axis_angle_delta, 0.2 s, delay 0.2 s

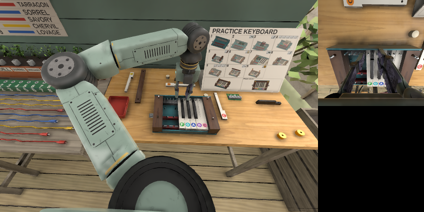R 637 -87 77, 0 1 -100, 0 -100 -1, 36. Base. Camera 232 3 495, 62 2 -78, 4 -100 0

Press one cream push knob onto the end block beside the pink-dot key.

position: 4.3 -10.3 -0.2; rotation: -0.48 -0.87 0.10 0.4
base: 0.0 0.0 0.0
